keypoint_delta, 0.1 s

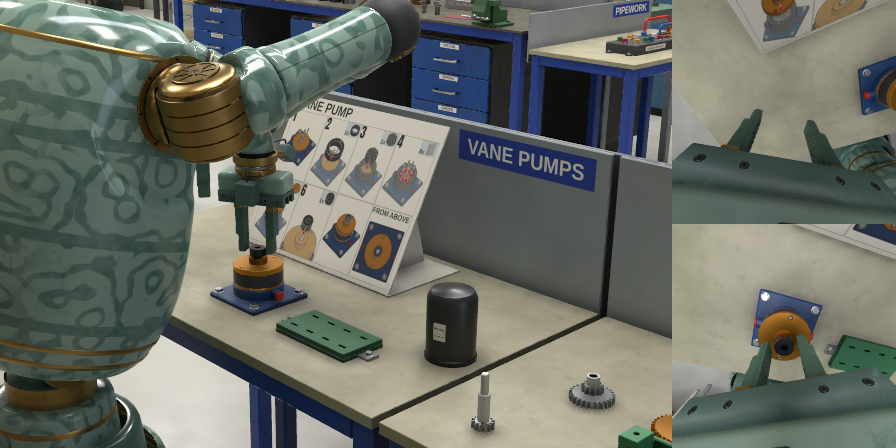R -125 568 1610, 0 100 1, 94 0 -34, 36. L -234 528 1812, 0 100 0, 16 0 -99, 60. Base. Camera 659, 0 31 95, 100 0 0

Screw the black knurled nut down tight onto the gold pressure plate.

R501499499496501476502501526 L500500500 B500500500
